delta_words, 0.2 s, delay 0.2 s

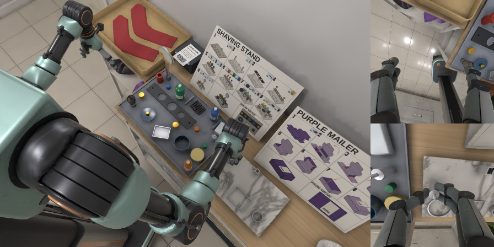R 162 965 295, 4 100 -5, 78 -6 -62, 8, tips 0 -13 144, 12 12 146, -12 13 146. L -356 844 674, 0 100 0, 88 0 -47, 126, tips 0 75 145, 12 -74 147, -12 -74 147. Base. Camera 1032, 0 91 41, 100 0 0

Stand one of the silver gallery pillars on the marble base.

R right 3 down 1 away 2 cw 54 close 8t500523488i500480491m500479490 L right 0 tipaway 0 B500500500
